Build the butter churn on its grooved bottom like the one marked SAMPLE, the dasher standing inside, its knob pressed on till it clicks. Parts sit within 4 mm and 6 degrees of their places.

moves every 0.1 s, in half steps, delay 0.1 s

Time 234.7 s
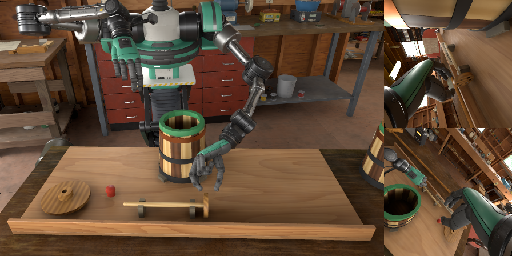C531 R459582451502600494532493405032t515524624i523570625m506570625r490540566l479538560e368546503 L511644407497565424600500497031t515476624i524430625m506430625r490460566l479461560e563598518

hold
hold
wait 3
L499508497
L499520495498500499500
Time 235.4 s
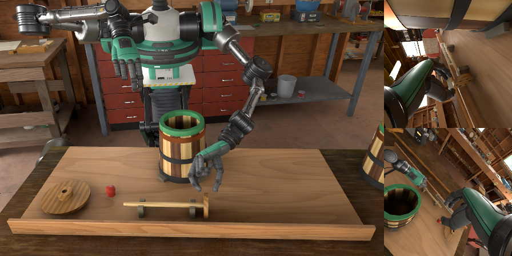C531 R459582451502600494532494405032t515524624i523570625m506570625r490540566l479538560e368546503 L510645407498565424600500497031t515476624i524430625m506430625r490460566l479461560e562599518

L499528495
L499528495
L500524496
L499518497
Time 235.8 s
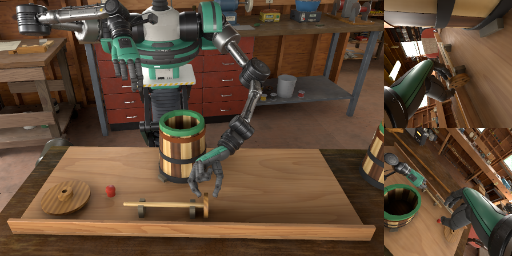C531 R459582451502600494532494405032t515524624i523570625m506570625r490540566l479538560e368546503 L510650406498564423600500497031t515476624i524430625m506430625r490460566l479461560e560601518

hold
hold
hold
hold
Lt500492500i497508500m498508500
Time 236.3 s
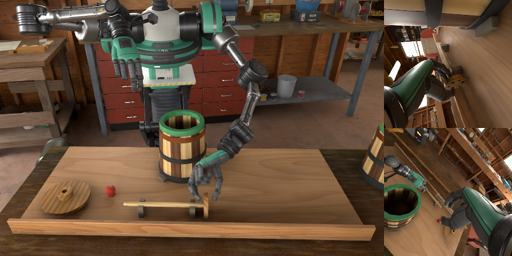C531 R459582451502600494532494405032t515524624i523570625m506570625r490540566l479538560e368546503 L510652406498564423600500497031t515476624i524430625m506430625r490460566l479461560e558602517

Lt500487500m498510501
Li498508500m498508500
hold
hold
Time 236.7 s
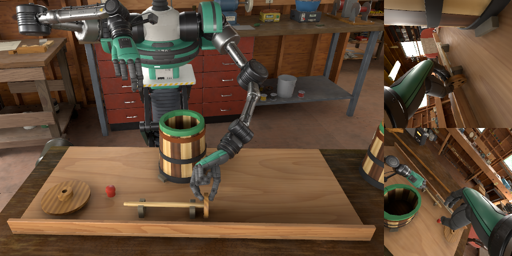C531 R459582451502600494532494405032t515524624i523570625m506570625r490540566l479538560e368546503 L510652406498564423600500497011t515465625i521439625m504439626r490460566l479461560e558602517

Lt500497499i500502500m500502499
Lt500496499i500503500m501503499
Lt500495498i501504500m501504499
Lt500495498m501505499
Lt500494498i500504499
Lt500493498i499503498m499504499
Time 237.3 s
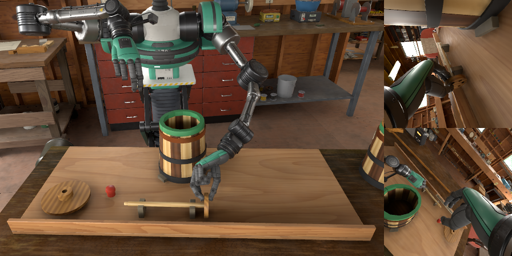C531 R459582451502600494532494405032t515524624i523570625m506570625r490540566l479539560e368546503 L510652406498564423600500497009t515465624i522441626m505441625r490460566l479461560e558602517

Lt500491498i499500499m499503499
Lt500489498i499499499m498502499
L500490500
L501476503501502503500e510486499
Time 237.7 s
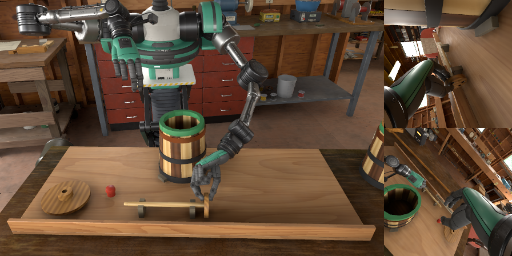C531 R459582451502600494532494405032t515524624i523570625m506570625r490540566l479539560e368546503 L510652406498564423600500497008t514463625i521439625m503440626r490460566l479461560e559602517

L501452505502504513500e517486503
R502496501 L501432510502508524500e518492509
R508480498498500499500 L506424517502510539500e519506516
R515456495497500498500 L510422522501510549500
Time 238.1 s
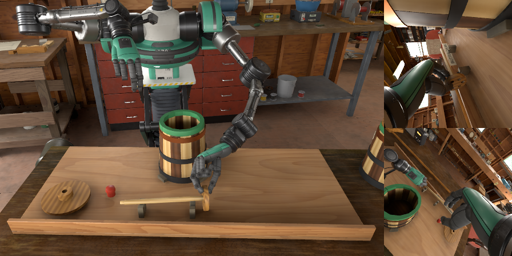C531 R459582451502600494532494405032t515524624i523570625m506570625r490540566l479538560e368545503 L510642407488564424599511493008t514461625i520437625m502439626r490460566l479461560e562600519

R526424492493500496500 L514428527503510558500
R536398491491500495500 L516430531502510562500
R540384487490500494500e542450492 L515434533501510564500
R542384488491500492500 L515440533501508564500
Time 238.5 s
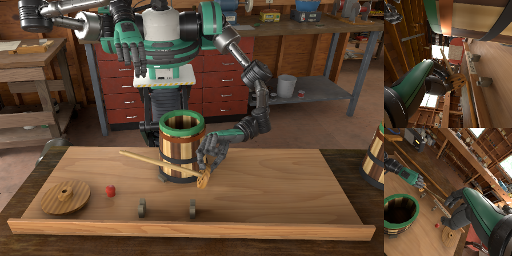C531 R465565449505599489531488406032t515524624i523570625m506570625r490540566l479538560e375538501 L512627413459554427586549488008t514461624i520437625m502439626r490460566l479461560e563606525

R549394485491500492500 L513452533503508565500e473544521
R555412482491500495500 L512464535503510565500e455556520
R574442474495500497500 L508476537503510565500e438562519
R589470467 L508482537503510565500e427558517
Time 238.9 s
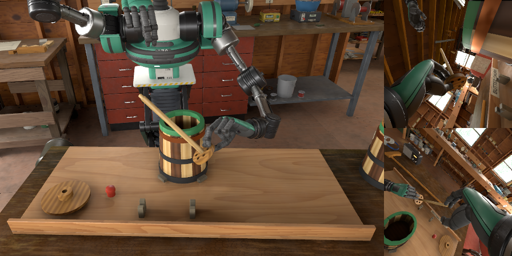C531 R474546446509598484531482407032t515524624i523570625m506570625r490540566l479538560e383532500 L513617419437535430560579485008t514461624i520437625m502439626r490460566l479461560e559613528

R599488464 L506484536503510565500e424550515
R598498465 L506488534503508560500e433540514
R587504471 L502490527502506548500
R571510475 L500492519501504533500
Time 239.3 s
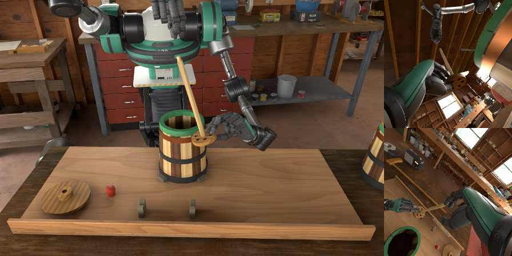C531 R495542439509598484531482407032t515524624i523570625m506570625r490540566l479538560e408528495 L515612427424502435515598485008t514461625i520437625m502439626r490460566l479461560e543624532

R548510482 L498496511501504517500
R528508489 L497500505500502507500
R513504494 L499498502
R505504499
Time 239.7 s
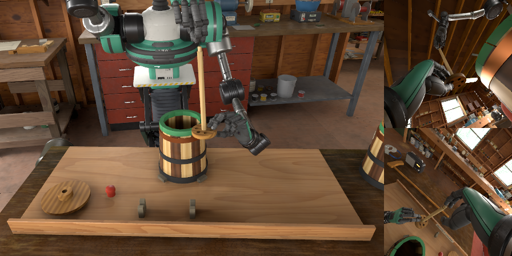C531 R504544435509598483531481407032t515524624i523570625m506570625r490540566l479538560e415528494 L515611429423494436504599485008t515461625i520437625m502439626r490460566l479461560e541625532

hold
R500500500
R500498500
hold
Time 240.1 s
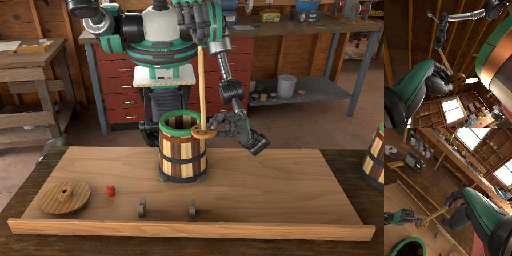C531 R505544435509598483531481407032t515524624i523570625m506570625r490540566l479539560e415529494 L515611429423493436504599485008t515461625i520437625m502439626r490460566l479461560e541625532

hold
hold
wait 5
R503498488505500503500
R506500478510500503500
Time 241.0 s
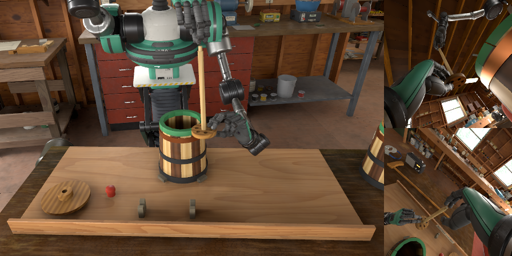C531 R505544435509598483531481407032t515524624i523570625m506570625r490540566l479538560e417529494 L515611429423493436504599485008t515461625i520437625m502439626r490460566l479461560e541625532

R510512480511500504500
R507526485507500504500
R502538492
R502542497e490512494
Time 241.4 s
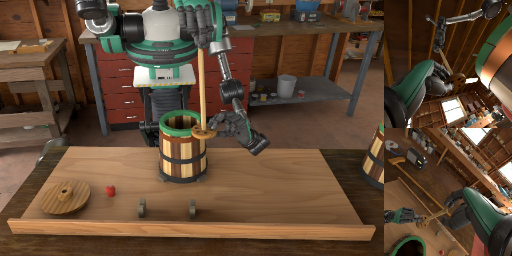C531 R506548431506599489531488406032t515524624i523570625m506570625r490540566l479539560e421531493 L515611429423493436504599485008t515461625i520437625m502439626r490460566l479461560e541625532

R501538498e489506496
R501530498e491508495
R500516500
hold
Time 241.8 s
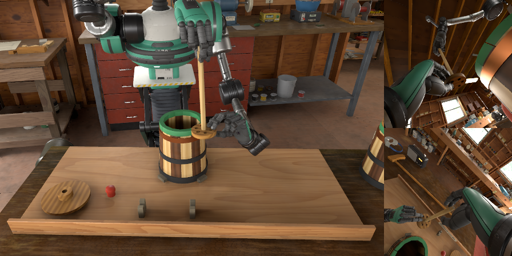C531 R507555431506599489531488406032t515524624i523570625m506570625r490540566l479538560e419533492 L515611429423493436504599485008t515461625i520437625m502439626r490460566l479461560e541625532

hold
hold
Rt500513501i498494501m497493502
Rt500514500m497493501
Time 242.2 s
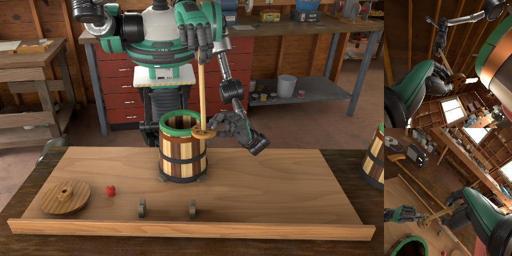C531 R506555431506599489531488406031t515524624i523570625m506570625r490540566l479538560e419533492 L515611429423493436504599485008t515461625i520437625m502439626r490460566l479461560e541625532

Rt501515499i499494500m498493501
Ri499493500m500492499
Ri499493499
Rt500503499i499494499m501493498
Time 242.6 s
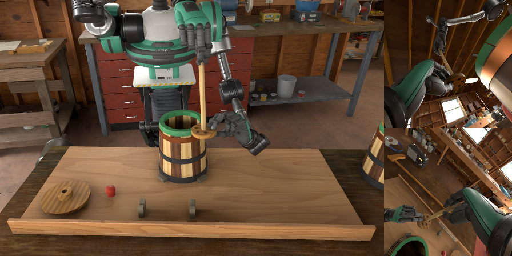C531 R506555431506599489531488406007t516538624i521561626m503560626r490540566l479538560e419533492 L515611429423493436504599485008t515461625i520437625m502439626r490460566l479461560e541625532

Rt500506498i500491498m501492497
Rt500509497i500490497m501490496
Rt500513496i500490497m501489495
Rt500518494i499490496
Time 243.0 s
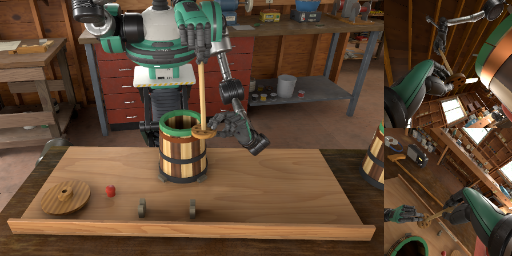C531 R506555431506599489531488406005t515537625i522557626m504557626r490540566l479538560e419533492 L515611429423493436504599485008t515461625i520437625m502439626r490460566l479461560e541625532

Rt500522493
hold
Lt500502500i500503500m501501499
Lt500501500i500501500m501500500
Li500499500m500499500
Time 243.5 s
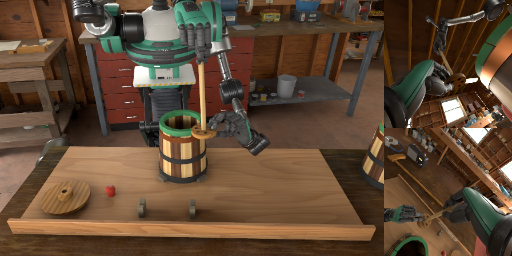C531 R506555431506599489531488406004t515539625i522558626m504558626r490540566l479539560e419533492 L515611429423493436504599485009t515462625i520437626m502439626r490460566l479461560e541625532

Li500498500
Lt500501500i500497500m499498500
Lt500502500i500497500m499497500
Lt500507500i500494500m500494500
Lt500513500i501490500m502490500
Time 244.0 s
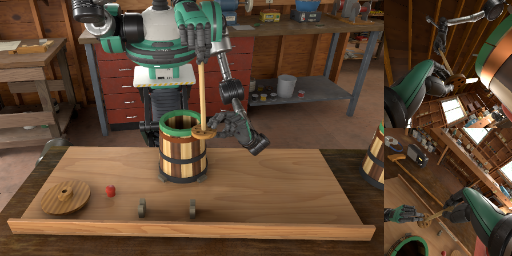C531 R506555431506599489531488406004t515539625i522558626m504558626r490540566l479538560e419533492 L515611429423493436504599485014t514464625i520435626m502437626r490460566l479461560e541625532

Lt500513500i502491500
Li502496499m503496499
Li502501499m503499499
Li501503500
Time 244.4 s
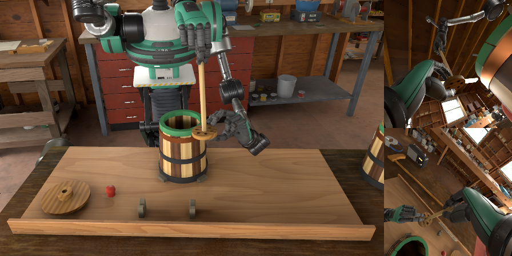C531 R506555431506599489531488406004t515539625i522558626m504558626r490540566l479539560e419533492 L515611429423493436504599485037t514478625i522425625m505427626r490460566l479461560e541625532

Lt501500500m501500500
R499500502 L506500506
R499498506 L513500513
R491498523502500501500 L526502523501502498500
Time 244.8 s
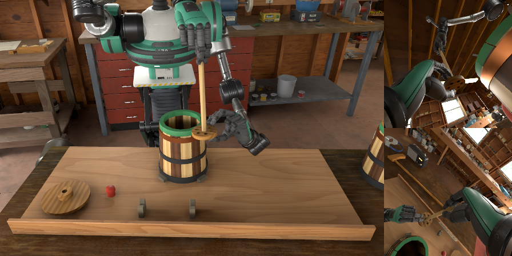C531 R506555431506599489531488406004t515539625i522558626m504558626r490540566l479538560e419533492 L515611429423493436504599485036t515479625i523428625m506427625r490460566l479461560e541625533

R483496541502500504500 L536502529504504493500e514510523
R473494561504500505500 L543504533509508482500
R467492574504500505500 L544504531514514469500
R465492577504500505500e451482512 L545504529520520456500
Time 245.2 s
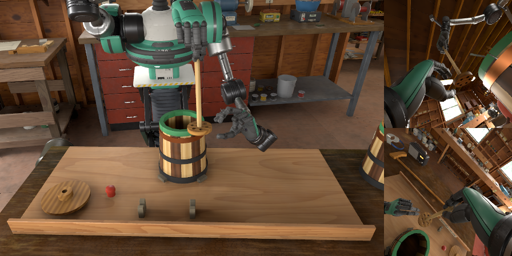C531 R502555440504600491531490406004t515539625i522558626m504558626r490540566l479539560e411531493 L523612435421503439512599489036t515478625i523428625m506427625r490460566l479461560e549626538

R467498574504500505500e455484513 L546504528524522449500
R469500568e461486511 L545506527524524444500
R471502557503500502500e464492509 L542506527524524444500
R478502540 L528506526526524445500
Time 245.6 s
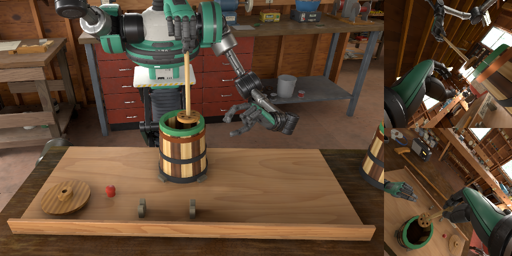C531 R495555455502600492531492405004t515539625i522558626m504558626r490540566l479539560e403528495 L532615442420540456545589500036t515478625i523428625m506427625r490460566l479461560e565616538

R486502524 L512508526526524445500
R493500512 L491508527524524444500
R497500505 L474508528524524444500
L463508527525524447500
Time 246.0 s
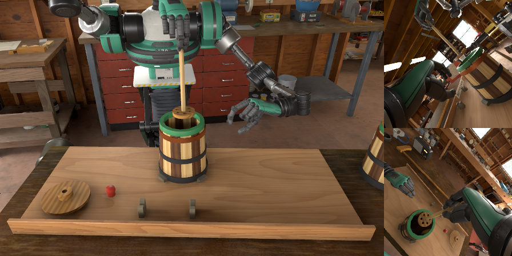C531 R493555459501600493531493405004t515539625i522558626m504558626r490540566l479539560e400528496 L534618448437574479576565503036t515478625i523428625m506427625r490460566l479461560e573606535

L461506526523522451500e511456469
R499500502 L472506520517518459500e509462473
L482504515512512472500e502474480
L490502508507506485500
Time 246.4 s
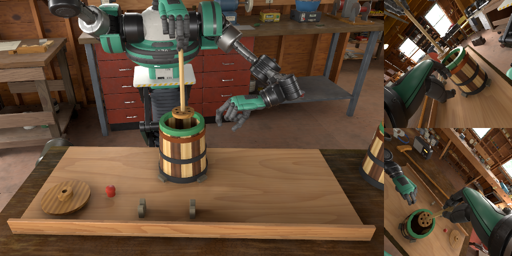C531 R492556459501600494531493405004t515539625i522558626m504558626r490540566l479539560e400528496 L528620453462593499593538498036t515478625i523428625m506427625r490460566l479461560e574599530

hold
hold
hold
R500498500
